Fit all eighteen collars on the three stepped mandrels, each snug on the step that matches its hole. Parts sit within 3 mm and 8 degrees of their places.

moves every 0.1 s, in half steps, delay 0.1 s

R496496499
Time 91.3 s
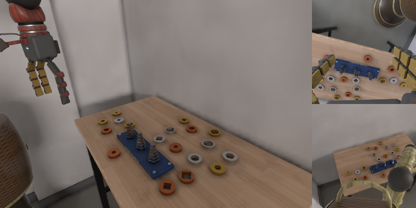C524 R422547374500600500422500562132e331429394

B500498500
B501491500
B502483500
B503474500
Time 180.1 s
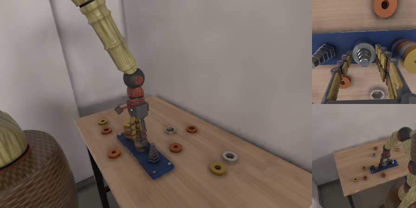C524 R477616416500600500444499583056e433456388

hold
R498498500500500500510
hold
hold
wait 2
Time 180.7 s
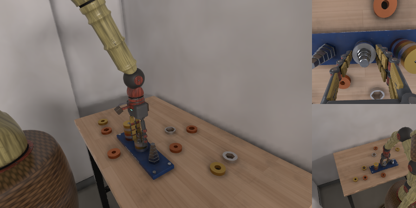C524 R477616417500600500444499583062e434456388

hold
hold
hold
R508478503500500500510
R521460511
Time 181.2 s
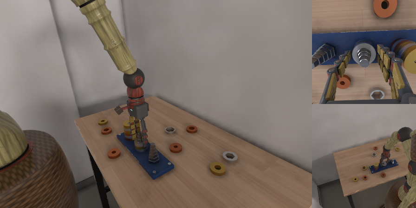C524 R477616417500600500444499583066e434456388

R543456524
R563468537
R582484548
R592494551
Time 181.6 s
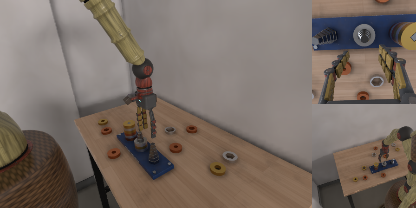C524 R488608423499600500444499583076e434454388

R592502551
R590506551
R588512551
R590514551
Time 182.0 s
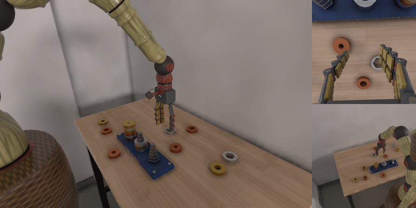C524 R509610435499600500444499583076e445464395

R589518553
R587522553
R580524548
R573524543501500496500
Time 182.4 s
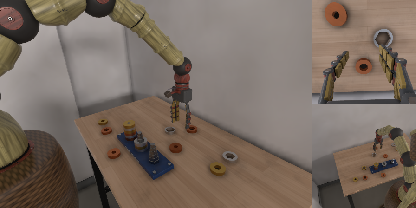C524 R529615447498600500444499583076e457479402

R558522534
R541518526
R524512516
R509508507
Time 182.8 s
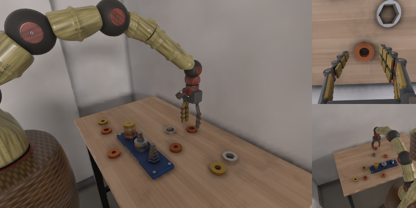C524 R541620454499600499444500583076e464493406

R502502502
hold
hold
hold
hold
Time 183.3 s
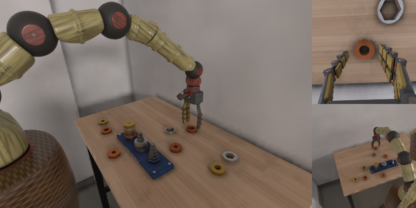C524 R542621454500600500444500583076e465496407

hold
hold
R494494499
hold
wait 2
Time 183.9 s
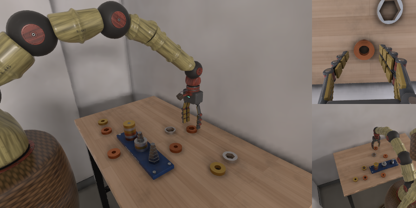C524 R542621454500600500444500583076e465495407

R498516500
R498530500500500500464
R496530499
R498516502
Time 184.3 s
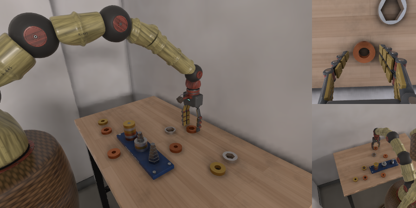C524 R542626454500600500444500583076e466498408

R496506499
hold
hold
hold
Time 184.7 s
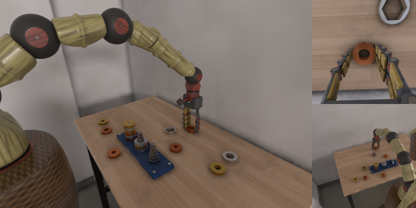C524 R542628454500600500444500583057e466500408

R487476494
R472456486
R453442475
R433440462
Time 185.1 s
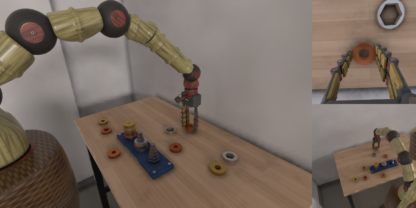C524 R538623452500600500444500583056e464494407

R420442454
R414444451
R410450449
R408454449
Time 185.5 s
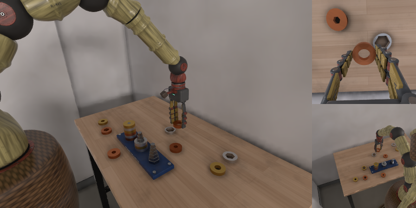C524 R521611442501600501444500583056e454475400

R406458448
R406458448
R405460446
R407464446
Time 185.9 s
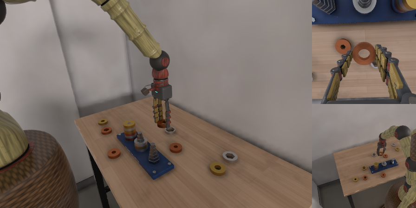C524 R504604432501600501444500583056e441459392

R410472449
R418478454
R431488460
R448494470
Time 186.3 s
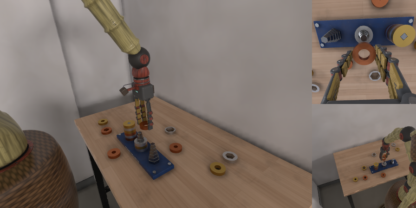C524 R483598420501600500444500583056e427448384

R468502481
R485506490
R496504497
R498498498
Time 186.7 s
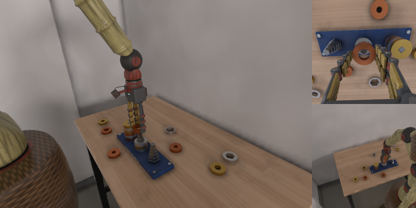C524 R477599417500600500444500583056e424446382

hold
hold
hold
R498496500
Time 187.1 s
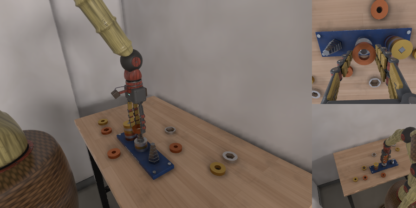C524 R477599417500600500444500583056e424446382

R500498500
hold
hold
hold
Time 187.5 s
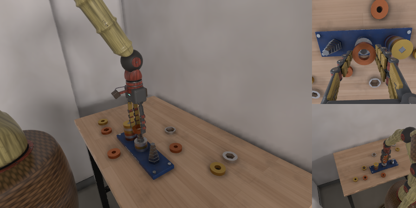C524 R477600417500600500444500583056e424447382

R498514498
R498532498
R498540498
R500534498500500500500
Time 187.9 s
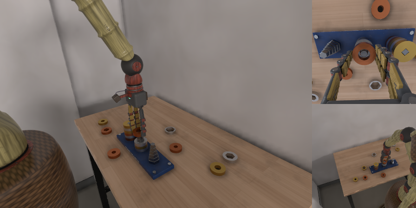C524 R477605417500600500444500583056e426449384

R498524498
R496516497
R496512497
R496510499
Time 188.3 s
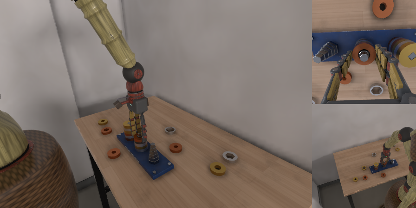C524 R477611416500600500444500583056e430452386

R498506500
R498504500
hold
hold
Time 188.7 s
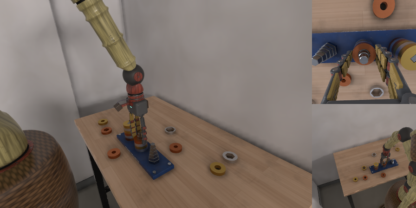C524 R477613417500600500444500583056e431454387

R498498498500500500510
hold
hold
hold
hold
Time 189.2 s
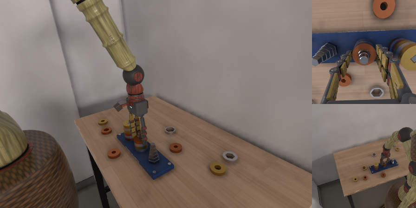C524 R477613416500600500444500583063e431454387

hold
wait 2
R500476498500500500509
R507452495
R522436489
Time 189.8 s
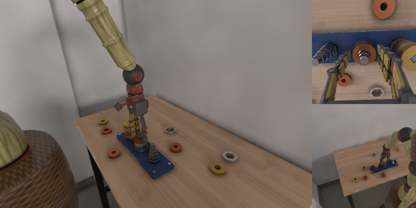C524 R477611416499600500444500583067e431453386

R539436479
R563448471
R580466461
R589486458
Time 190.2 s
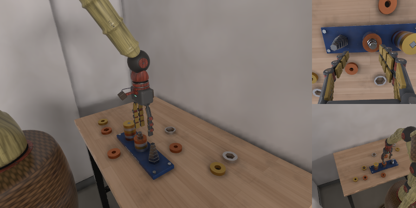C524 R486599413500600500444500583076e429448381

R591500456
R589510456
R587516456
R587522458
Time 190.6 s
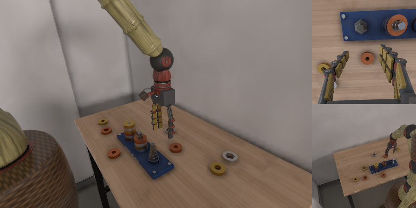C524 R506599404499600500444499583076e440453377

R585526459
R582530461501500496500
R584532461
R582536461
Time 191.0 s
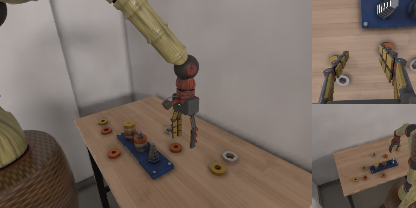C524 R525605395499600500444499583076e453462374

R580540461
R574540464
R565538469
R552532475
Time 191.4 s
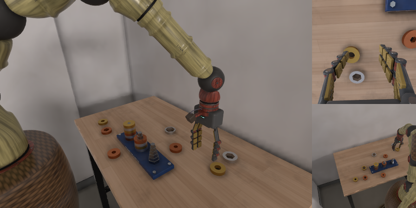C524 R544614386499600500444499583076e466475371

R537526481
R521518491
R509510495
R500502498
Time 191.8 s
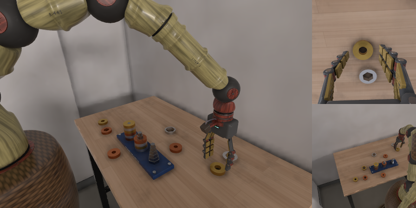C524 R553620382499600500444499583076e472484369

hold
hold
hold
R496516499
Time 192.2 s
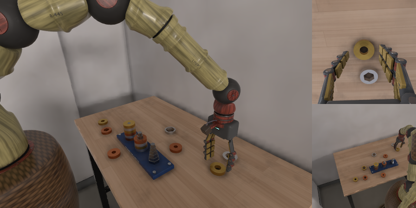C524 R553621382500600500444500583076e473485369

R496532497500500500464
R496532497
R500516500
hold
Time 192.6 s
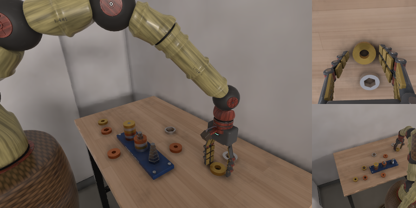C524 R554627382500600500444500583073e474489369

hold
hold
hold
R498496500
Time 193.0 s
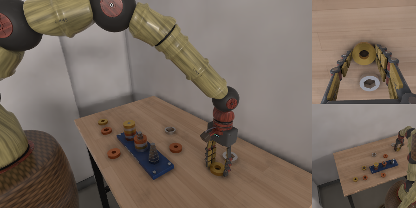C524 R553628382500600500444500583057e474489369

hold
R496494501
R483480506
R468464514
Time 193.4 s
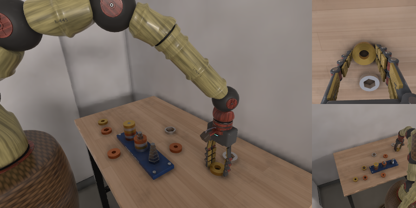C524 R553628382500600500444500583056e474489369

R448450523
R431446531
R418446537
R412450538
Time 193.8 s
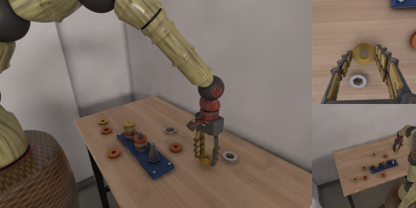C524 R541618388501600500444501583056e467478371

R409452542
R409454542
R409456542
R407458541
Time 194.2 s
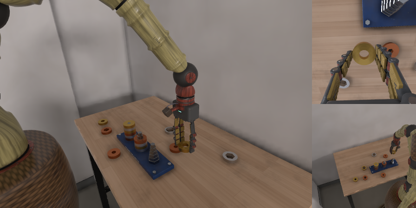C524 R522609396501600500444501583056e453464375

R405458543
R405460543
R405464543
R405468543
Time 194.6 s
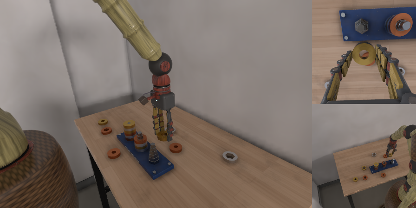C524 R501601405501600500444501583056e439453378

R409474542
R416482539
R431494531
R448504523
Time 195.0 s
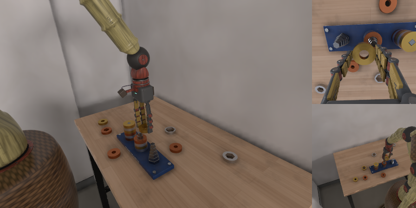C524 R483597414501600500444501583056e426447380

R470508514
R487508506
R498504500
hold
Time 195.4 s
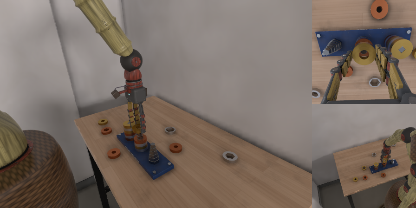C524 R477600417500600500444500583056e424446382

hold
hold
hold
hold
R498508498
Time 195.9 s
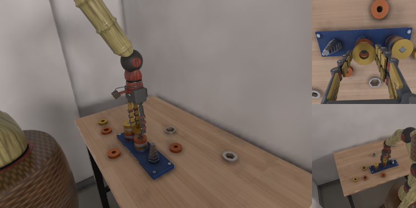C524 R477600417500600500444500583056e424447382

R498518498
R498522498
R498520500
R496518499
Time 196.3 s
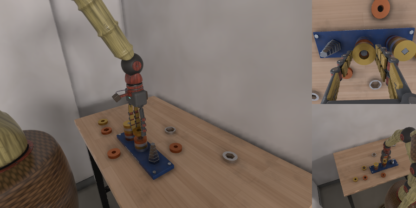C524 R477603417500600500444500583056e426449383

R498514498
R498510498
R498510498
R498508500
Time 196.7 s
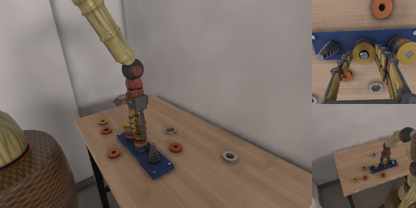C524 R477608417500600500444500583056e428451385

R498504500
hold
hold
R498498498500500500510
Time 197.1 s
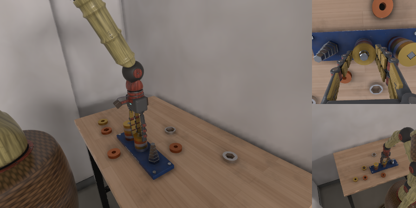C524 R477609417500600500444500583056e429452386

hold
hold
hold
hold
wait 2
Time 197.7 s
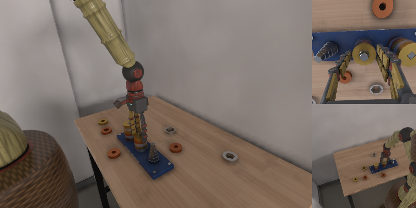C524 R477610417500600500444500583066e429452386

hold
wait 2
R490474499500500500509
R480454497
R452452493
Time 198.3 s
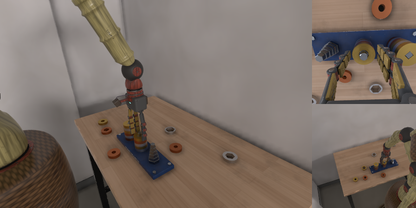C524 R476606417500600500444500583067e428451385

R425470489
R407502489
R403534488
R413556490
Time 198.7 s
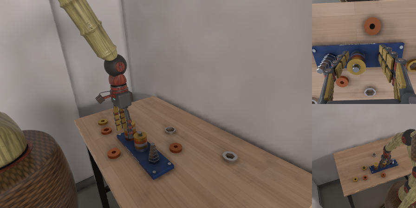C524 R460604414500600500444500583076e417445381

R432562492
R455560492
R475550494
R488534496
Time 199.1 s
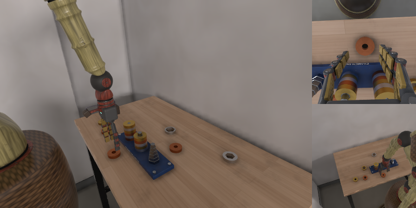C524 R447617413500600500444500583076e418450387

R494518497
R498506498
hold
hold
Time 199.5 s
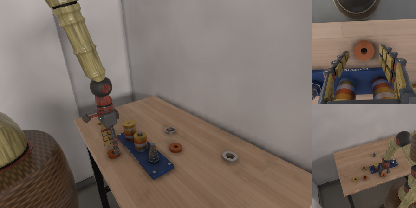C524 R446621413500600500444500583076e420453390

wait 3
R501496496
hold
hold
R500498498
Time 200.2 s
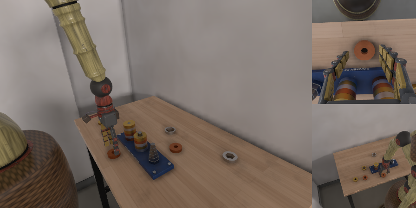C524 R446621412500600500444500583076e420453390

hold
R500500498
R500514500
R500530502500500500464
R498530502
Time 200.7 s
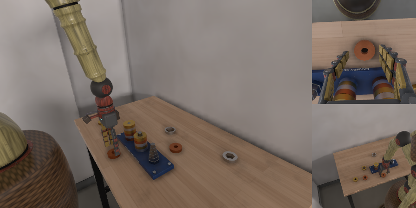C524 R446623413500600500444500583076e421454390

R498520500
hold
R499498496
hold
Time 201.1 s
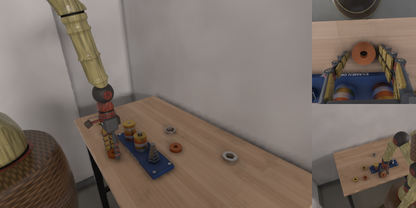C524 R446628413500600500444500583072e424458393

hold
hold
hold
hold
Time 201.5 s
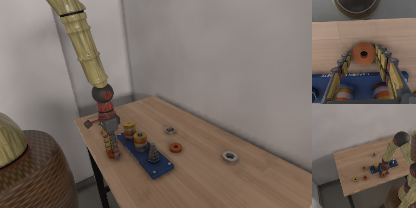C524 R446628413500600500444500583057e424458393

R502478498
R504456499
R512434500
R522422501
